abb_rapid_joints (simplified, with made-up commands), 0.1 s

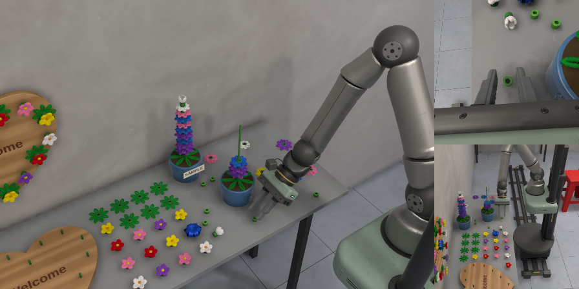R joints 3 28 33 139 102 25 17, 338 305 37, 3 70 -71, 100 -3 0, 27. Torso joints 400. Camera -311 879 1050, 62 -42 -66, -55 -83 1
MoveAbsJ [3.4,28.3,33.4,139.4,102.0,24.8,17.2], v10, fine, tool0;
g_MoveTo 26.6;
Set_torso [399.6];

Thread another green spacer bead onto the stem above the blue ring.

MoveAbsJ [3.0,29.3,32.8,139.2,103.2,24.8,15.5], v40, fine, tool0;
